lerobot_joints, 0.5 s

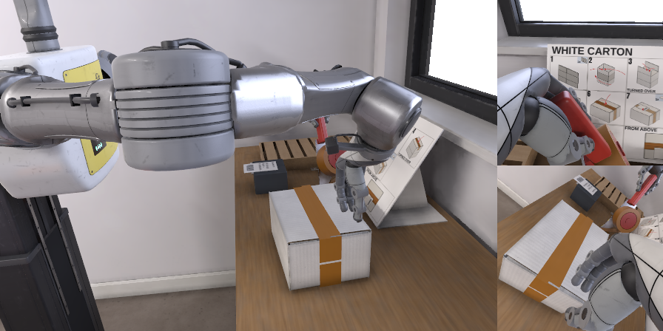R joints 80 64 -79 97 120 -59 -52, 639 -217 1001, 0 -9 -100, -4 100 -9, 30, tips 15 28 134, 25 73 135, 7 74 136, -11 74 131. L joints 31 62 -32 112 39 -53 84, 710 312 1022, 28 -50 -82, -93 -36 -10, 16, tips 16 -33 134, 26 -65 135, 5 -65 135, -11 -57 130. Torso joints 751. Base. Camera 429 -822 1365, 3 92 -38, 99 -7 -9
{"right_j1.pos": 80.3, "right_j2.pos": 63.9, "right_j3.pos": -79.5, "right_j4.pos": 97.2, "right_j5.pos": 119.6, "right_j6.pos": -58.9, "right_j7.pos": -51.6, "right_grip.pos": 29, "right_thumb_x.pos": 14.8, "right_thumb_y.pos": 27.7, "right_thumb_z.pos": 133.9, "right_index_x.pos": 24.6, "right_index_y.pos": 73.4, "right_index_z.pos": 135.1, "right_middle_x.pos": 6.6, "right_middle_y.pos": 74.0, "right_middle_z.pos": 135.6, "right_ring_x.pos": -11.1, "right_ring_y.pos": 74.4, "right_ring_z.pos": 131.5, "left_j1.pos": 31.5, "left_j2.pos": 62.2, "left_j3.pos": -32.2, "left_j4.pos": 112.3, "left_j5.pos": 38.8, "left_j6.pos": -52.9, "left_j7.pos": 84.2, "left_grip.pos": 16, "left_thumb_x.pos": 15.6, "left_thumb_y.pos": -32.7, "left_thumb_z.pos": 133.9, "left_index_x.pos": 25.5, "left_index_y.pos": -65.1, "left_index_z.pos": 134.9, "left_middle_x.pos": 4.8, "left_middle_y.pos": -64.9, "left_middle_z.pos": 135.1, "left_ring_x.pos": -11.3, "left_ring_y.pos": -57.1, "left_ring_z.pos": 130.1, "t1.pos": 750.8, "forward.pos": 0.0, "left.pos": 0.0, "turn_left.pos": 0.0}

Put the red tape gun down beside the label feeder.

{"right_j1.pos": 80.3, "right_j2.pos": 63.8, "right_j3.pos": -79.4, "right_j4.pos": 97.1, "right_j5.pos": 119.6, "right_j6.pos": -58.9, "right_j7.pos": -51.7, "right_grip.pos": 29, "right_thumb_x.pos": 14.7, "right_thumb_y.pos": 27.4, "right_thumb_z.pos": 133.9, "right_index_x.pos": 24.4, "right_index_y.pos": 73.4, "right_index_z.pos": 135.5, "right_middle_x.pos": 6.6, "right_middle_y.pos": 74.2, "right_middle_z.pos": 135.7, "right_ring_x.pos": -11.1, "right_ring_y.pos": 74.8, "right_ring_z.pos": 131.5, "left_j1.pos": 30.2, "left_j2.pos": 65.3, "left_j3.pos": -35.0, "left_j4.pos": 111.6, "left_j5.pos": 39.3, "left_j6.pos": -53.6, "left_j7.pos": 78.5, "left_grip.pos": 1, "left_thumb_x.pos": 15.7, "left_thumb_y.pos": -53.9, "left_thumb_z.pos": 126.8, "left_index_x.pos": 23.6, "left_index_y.pos": -53.3, "left_index_z.pos": 130.6, "left_middle_x.pos": 5.8, "left_middle_y.pos": -52.3, "left_middle_z.pos": 129.2, "left_ring_x.pos": -11.3, "left_ring_y.pos": -57.7, "left_ring_z.pos": 130.5, "t1.pos": 750.7, "forward.pos": 0.0, "left.pos": -0.1, "turn_left.pos": 0.0}
